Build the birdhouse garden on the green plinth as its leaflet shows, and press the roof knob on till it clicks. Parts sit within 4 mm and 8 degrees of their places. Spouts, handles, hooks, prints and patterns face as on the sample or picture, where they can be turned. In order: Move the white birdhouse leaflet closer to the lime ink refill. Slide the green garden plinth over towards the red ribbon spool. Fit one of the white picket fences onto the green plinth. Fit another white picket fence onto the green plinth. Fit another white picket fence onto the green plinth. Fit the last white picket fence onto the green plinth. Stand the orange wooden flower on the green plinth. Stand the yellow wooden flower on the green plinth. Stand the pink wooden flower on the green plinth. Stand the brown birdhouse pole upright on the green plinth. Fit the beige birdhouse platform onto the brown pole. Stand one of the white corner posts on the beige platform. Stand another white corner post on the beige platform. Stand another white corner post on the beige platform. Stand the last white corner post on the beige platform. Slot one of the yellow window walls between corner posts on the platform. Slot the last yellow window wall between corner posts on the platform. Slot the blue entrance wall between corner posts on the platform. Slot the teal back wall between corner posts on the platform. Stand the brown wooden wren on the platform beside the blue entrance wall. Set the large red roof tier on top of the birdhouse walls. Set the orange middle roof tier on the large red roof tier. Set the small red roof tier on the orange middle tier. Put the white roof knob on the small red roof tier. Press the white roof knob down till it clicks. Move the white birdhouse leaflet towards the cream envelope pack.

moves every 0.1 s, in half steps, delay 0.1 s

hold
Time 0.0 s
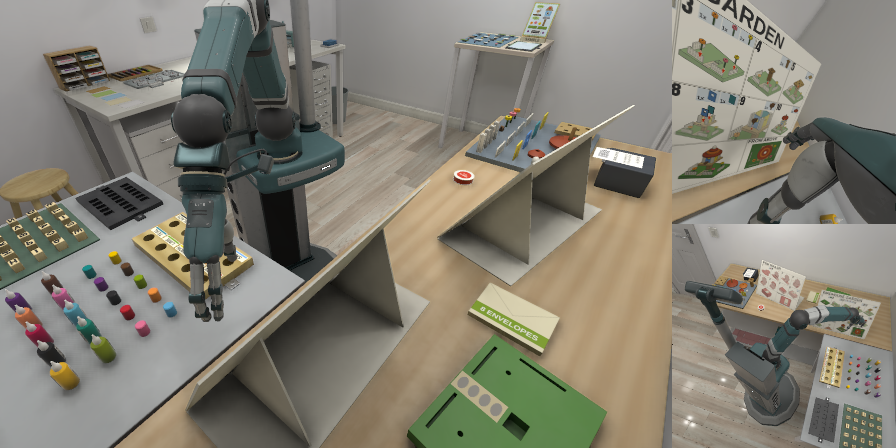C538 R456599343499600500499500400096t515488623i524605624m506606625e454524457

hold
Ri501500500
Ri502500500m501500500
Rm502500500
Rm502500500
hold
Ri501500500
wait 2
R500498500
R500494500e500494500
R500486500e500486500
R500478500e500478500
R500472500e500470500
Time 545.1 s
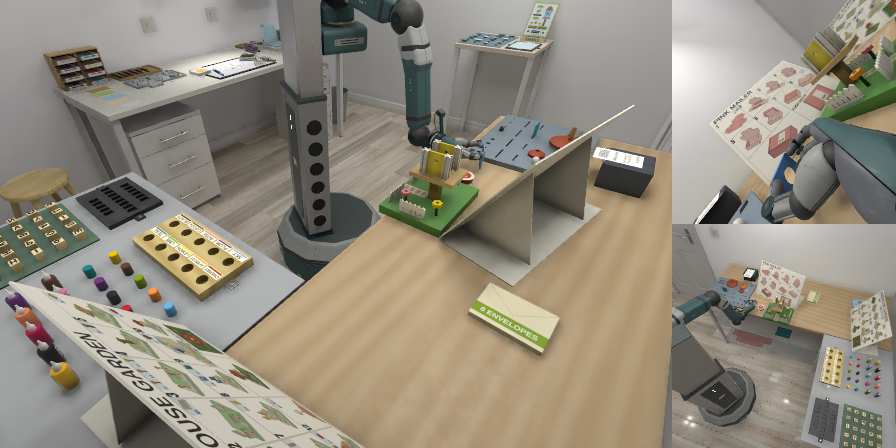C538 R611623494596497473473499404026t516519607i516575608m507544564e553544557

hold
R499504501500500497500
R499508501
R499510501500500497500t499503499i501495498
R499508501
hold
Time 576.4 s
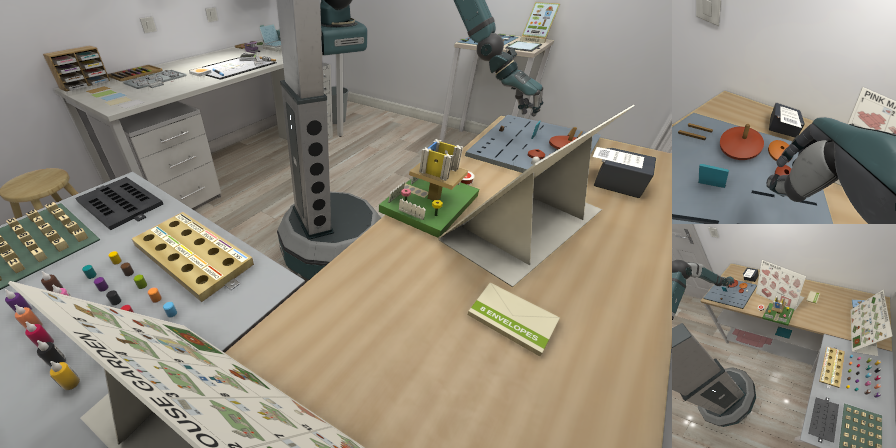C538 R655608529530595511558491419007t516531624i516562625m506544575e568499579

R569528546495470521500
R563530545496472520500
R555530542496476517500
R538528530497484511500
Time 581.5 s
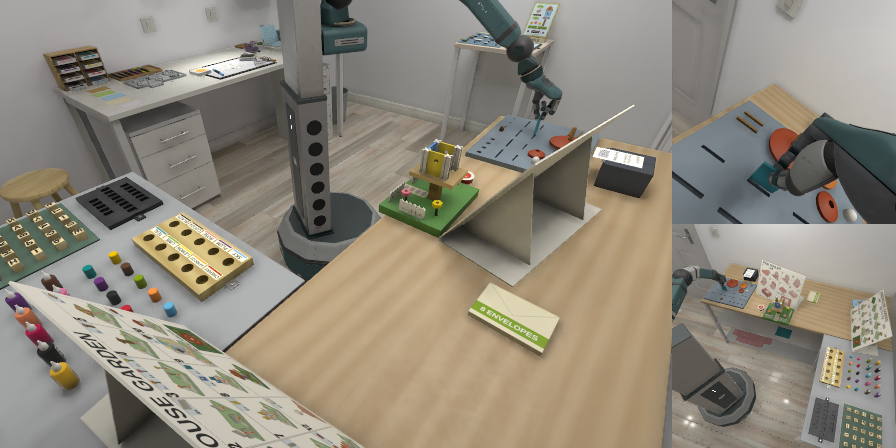C538 R671616540510599512577500436000t515535625i517550625m506544569e576516584

R480474481500504500500
R459474461500508500500
R442484442500512500500
R427490429501514501500
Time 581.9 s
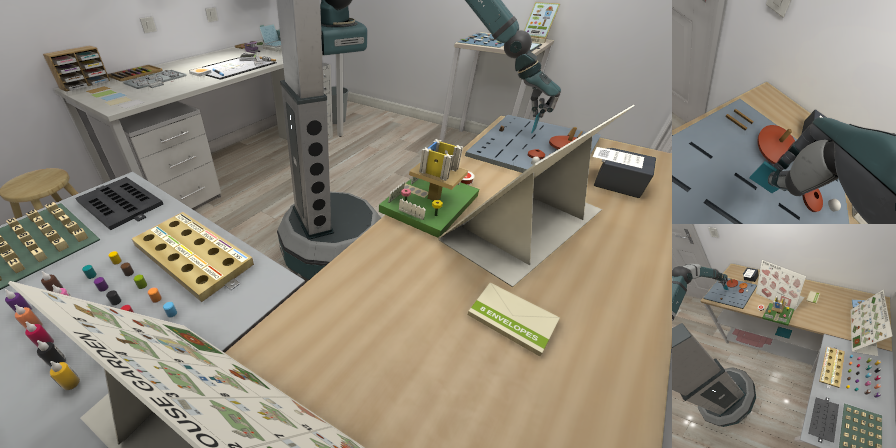C538 R663611533511599511574499432000t515535625i517550625m506544569e573508581

R420494424501516501500
R416498423500516500500
R416500423500516500500
R414502421500518500500
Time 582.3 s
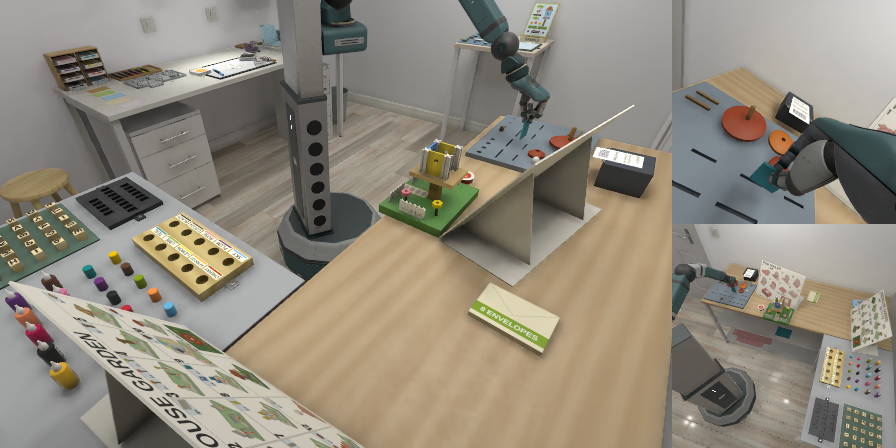C538 R646611517512599510565500424000t515535625i517550625m506544569e566503574

R417502421500518500500
R417504424500516503500
R421508426500516503500
R433520439500514500500
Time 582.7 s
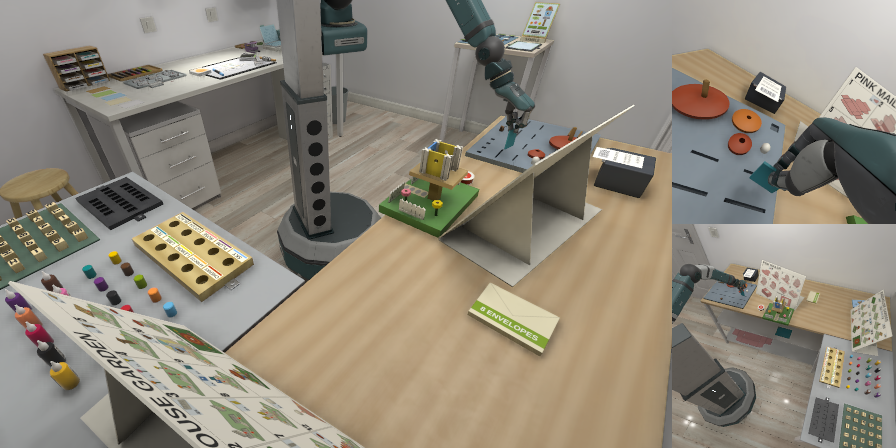C538 R630612501512599508555500416000t515535625i517550625m506544569e558502567

R451530458500510500500
R474534478
R491532490
R497522497497494503500
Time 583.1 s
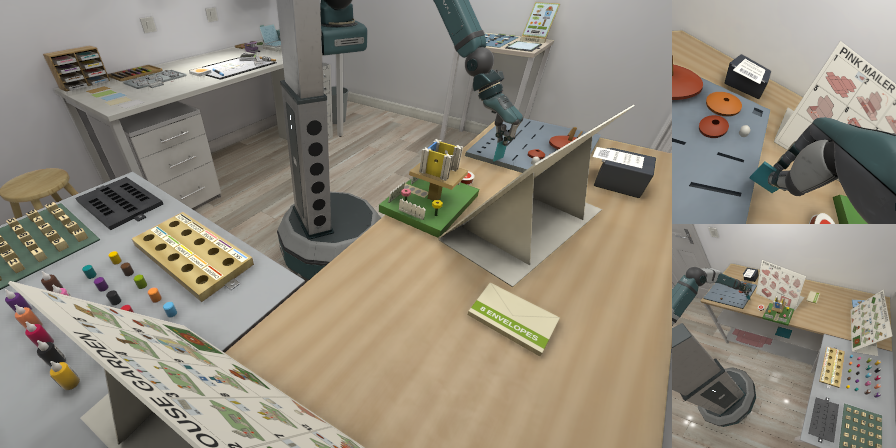C538 R623618496512599508551500414000t515535625i517550625m506544569e556506563

R501508499493488507500
R504504499491480511500
R507504499488474514500
R507502499485470516500
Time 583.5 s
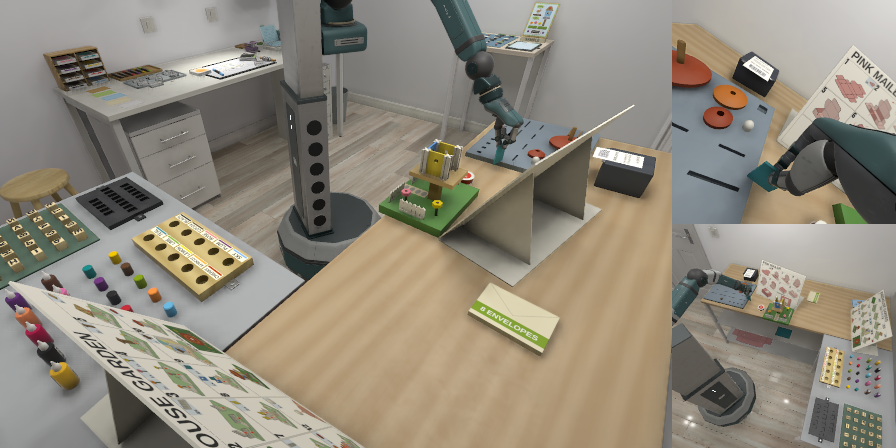C538 R624620495504600502562499421000t515535625i517550625m506544569e557508563

R507500499485470516500
R508498500485470516500
R510500499484468515500
R508500500481468515500
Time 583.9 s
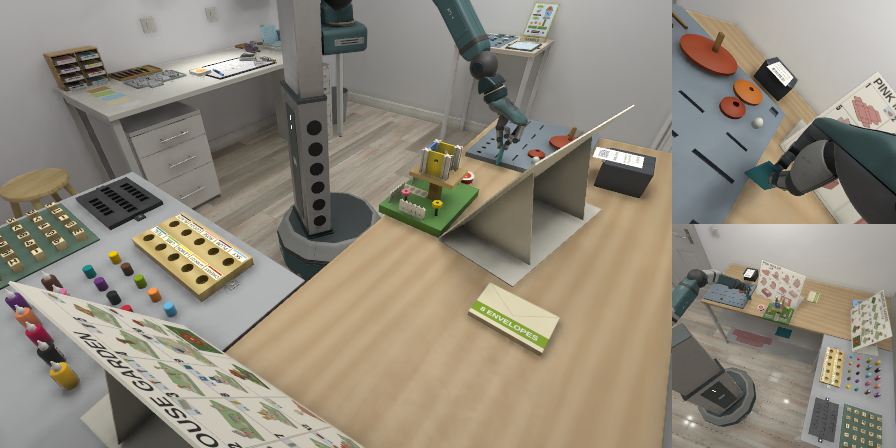C538 R625619494493599490578499438000t515535625i517550625m506544569e558509563

R506500500480470513500
R506502500481470512500
R506502503478470512500
R506502503477472510500
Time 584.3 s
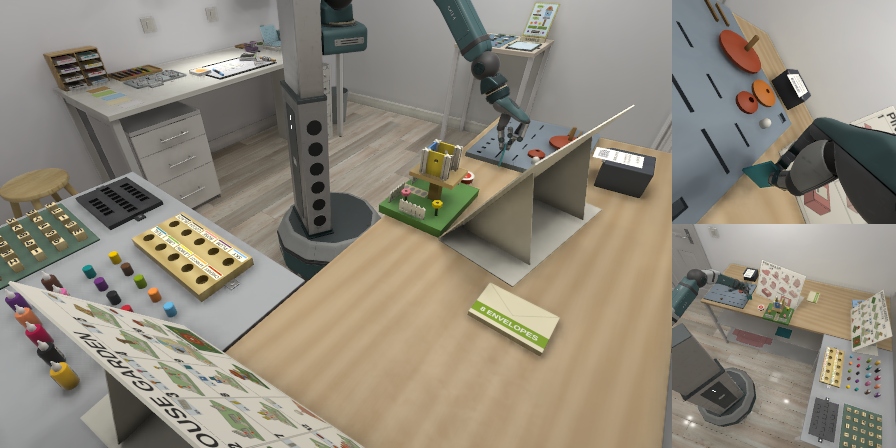C538 R626619494488596473590499457000t515535625i517550625m506544569e559509564

R506502503477472510500
R506502503478474509500
R504502504478476506500
R503502503483482505500
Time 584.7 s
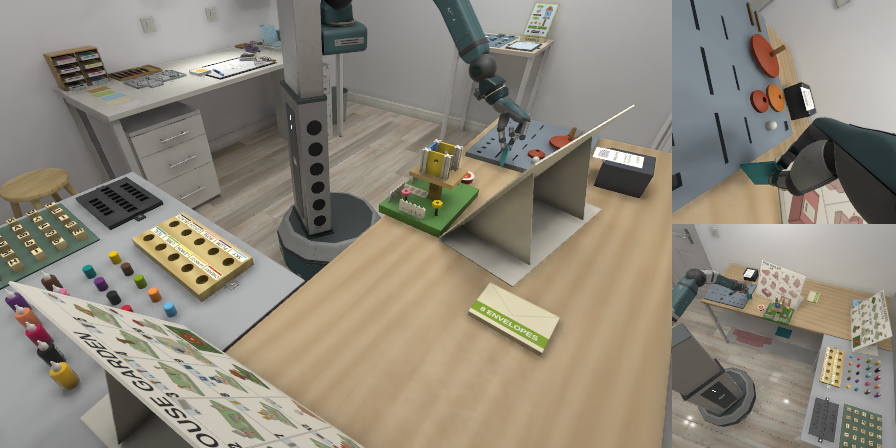C538 R627620494489589456597500475000t515535625i517550625m506544569e560509565

R501502501487488504500
hold
R500500500497498500500
hold
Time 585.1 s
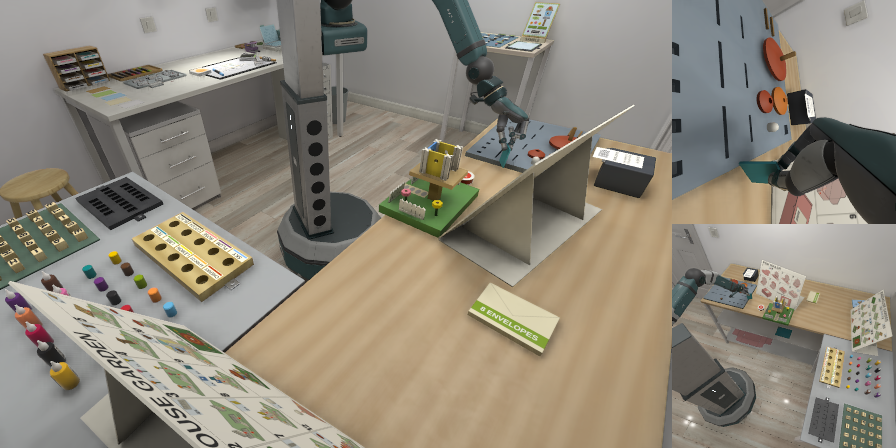C538 R627620494490586450598500481000t515535625i517550625m506544569e560509565

hold
R500482500
R499462499
R491448490501502501500
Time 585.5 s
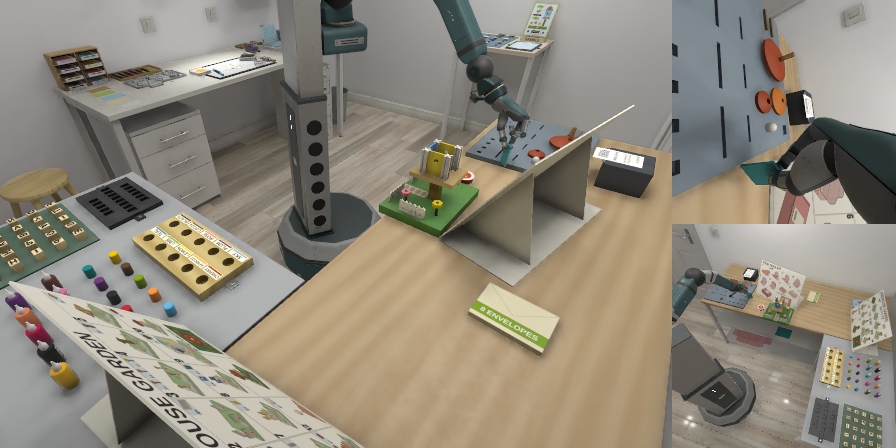C538 R627616494490586450598500481000t515535625i517550625m506544569e560506566

R478446479503506500500
R459446461503512500500
R442446445503516497500
R429444435503518497500
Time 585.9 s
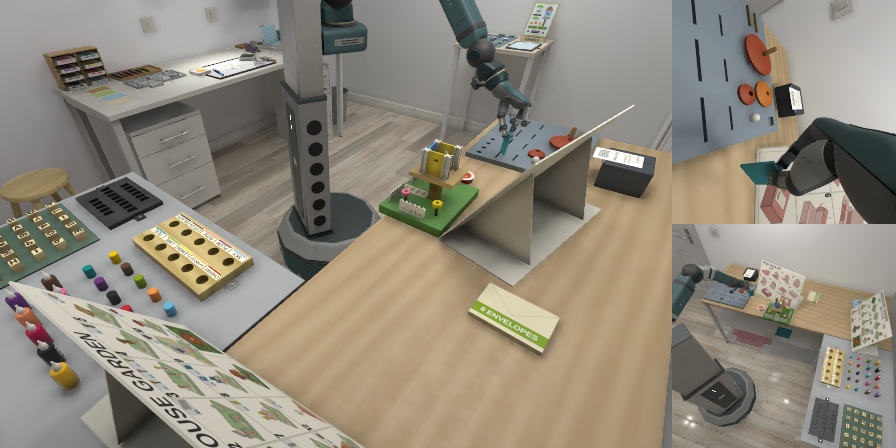C538 R619605486487587452596500473000t515535625i517550625m506544569e554498565

R427444432504520499500
R427444432504520499500
R427444432504520499500
R424446431504518499500
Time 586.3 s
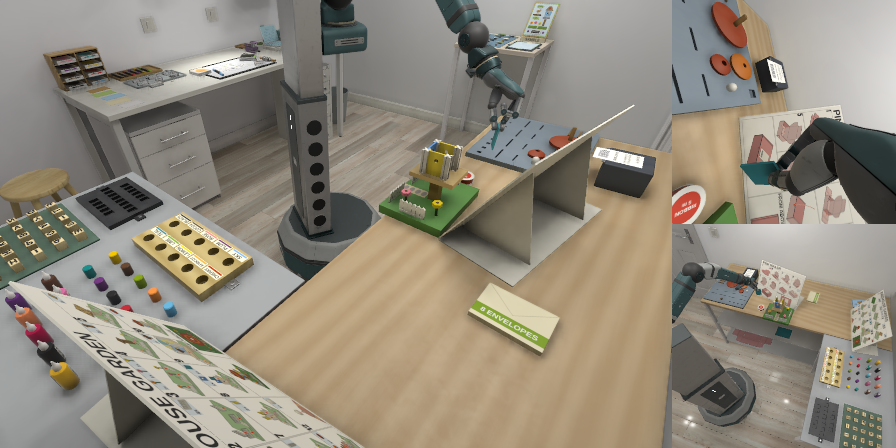C538 R604593472482588457592499460000t515535625i517550625m506544569e546492562

R424446431501518499500
R424446431503520497500
R424446429503520497500
R420456427503520497500
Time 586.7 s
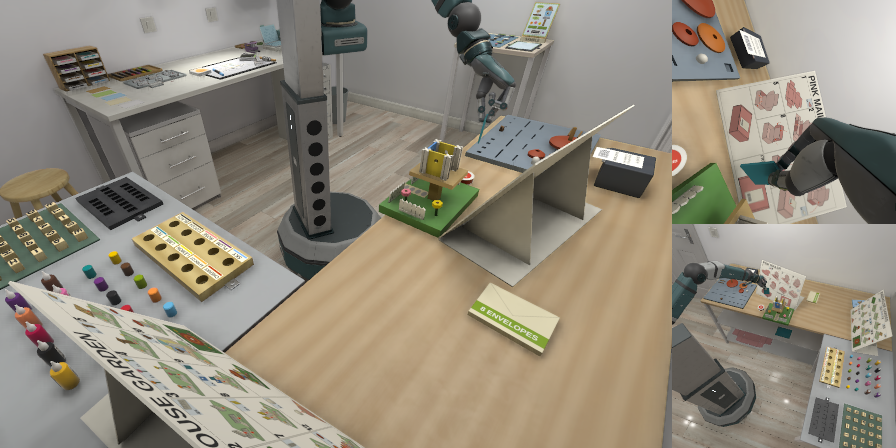C538 R588581458478590462585499447000t515535625i517550625m506544569e538490558

R420466427503518497500
R425480433503518497500
R436494442501514499500
R454506461501510499500
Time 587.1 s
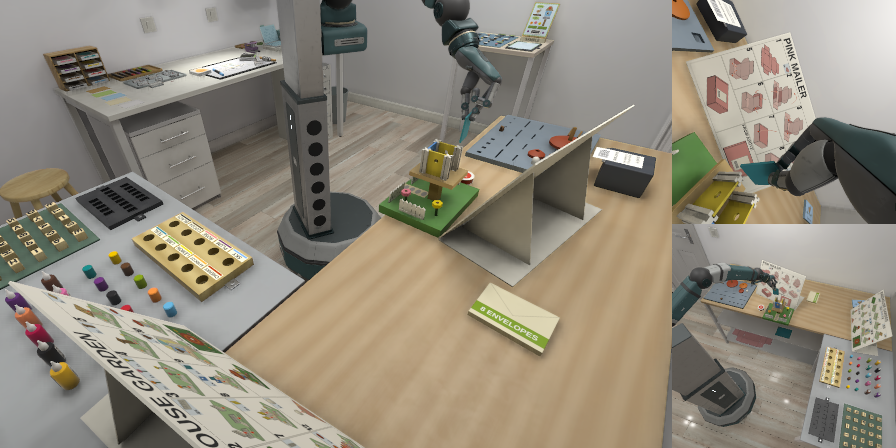C538 R573577444474591467577499437000t515535625i517550625m506544569e531494553

R473510476500506500500
R485510489
R493506495
hold
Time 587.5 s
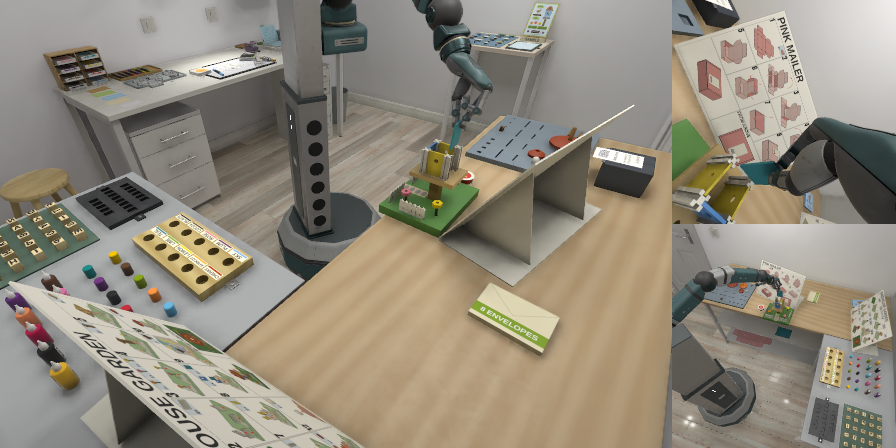C538 R569579441474591468576499435000t515535625i517550625m506544569e530497551

hold
R500500500
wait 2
R500508500499504496500
R503514500498508491500
R503512500499506493500
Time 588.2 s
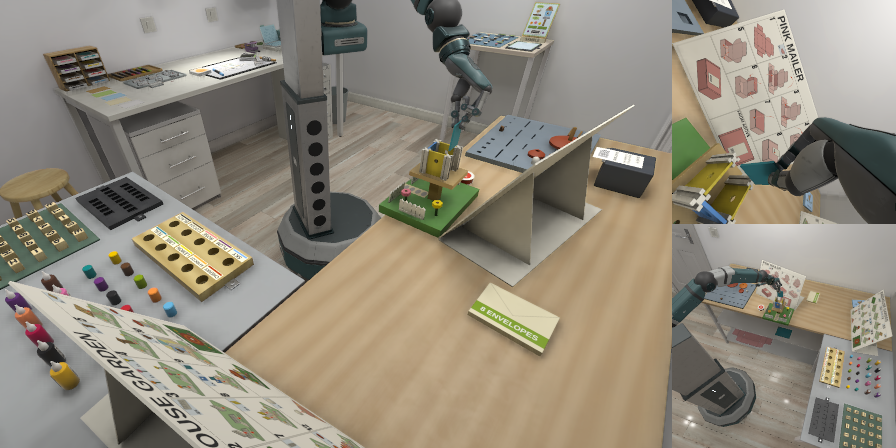C538 R569580441475591468574497433000t515535625i517550625m506544569e530497551

R501508501
R500508500
R500510500
R500512500
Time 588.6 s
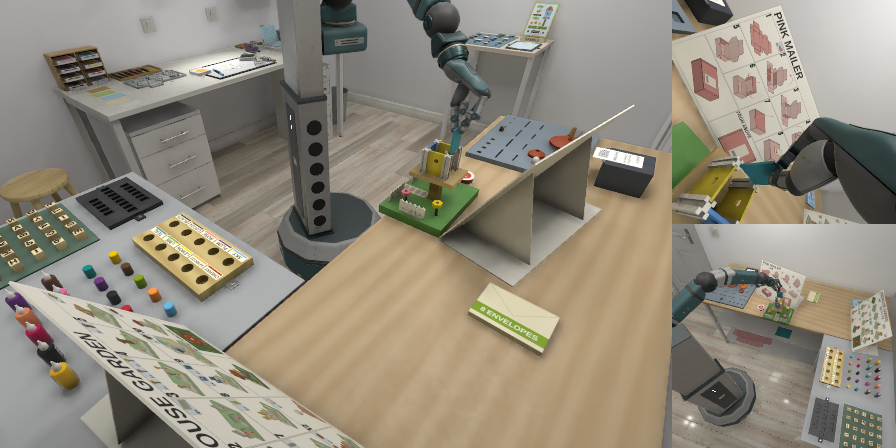C538 R570582441476592468573495432000t515535625i517550625m506544569e530498550

R500516503
R500524503499500499500
R500530503
R500536500
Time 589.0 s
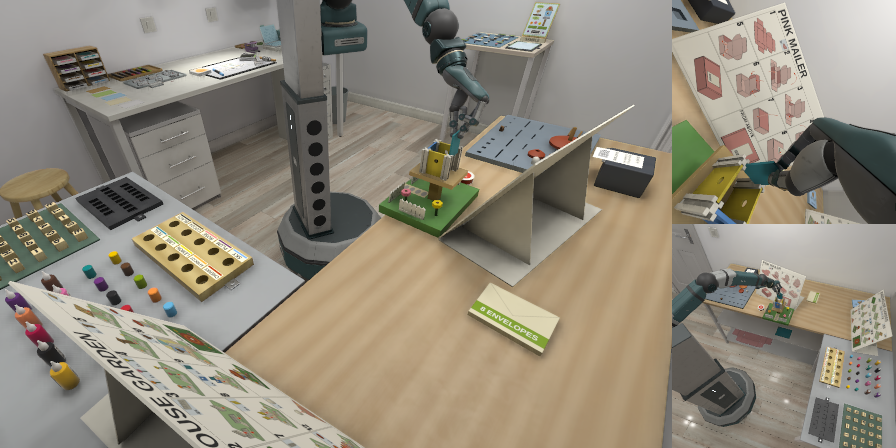C538 R570586441477592468573495432000t515535625i517550625m506544569e530500550

R500540500
R500538500
R501534501
R501524501
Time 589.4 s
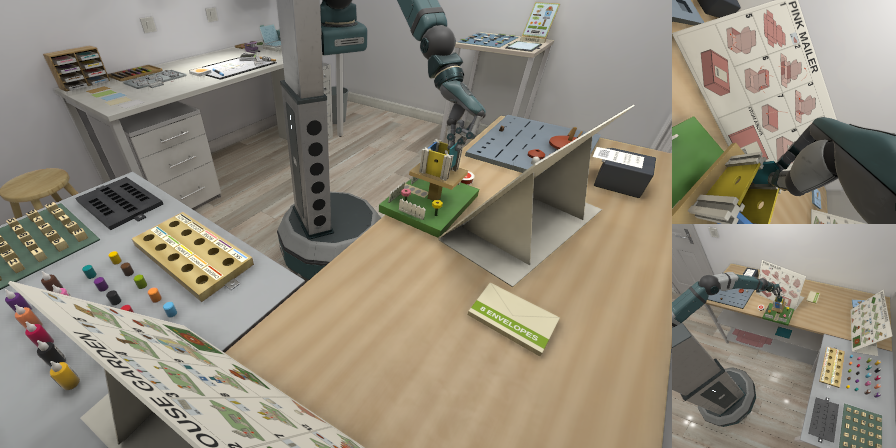C538 R570594441477592468573495432000t515535625i517550625m506544569e531505548

R500518500
hold
hold
hold
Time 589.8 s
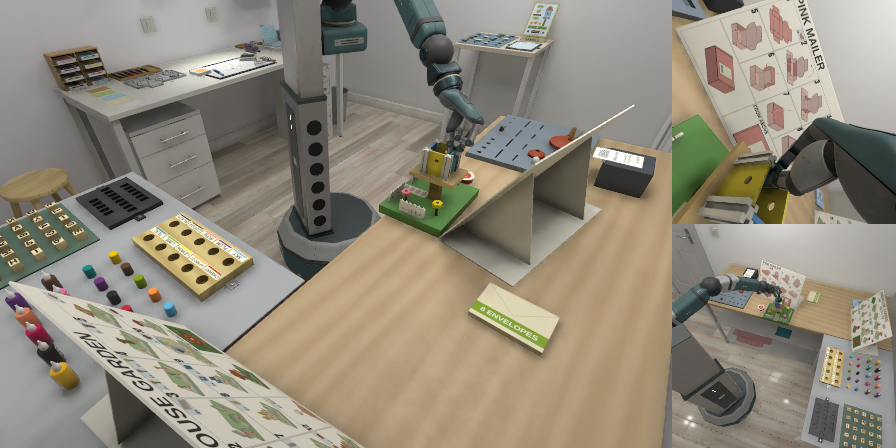C538 R570597441477592467573494432000t515535625i517550625m506544569e531506548

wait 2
Rt500503499
Rt501500500
Rt500498500i500502501
Rt500496500i499505502
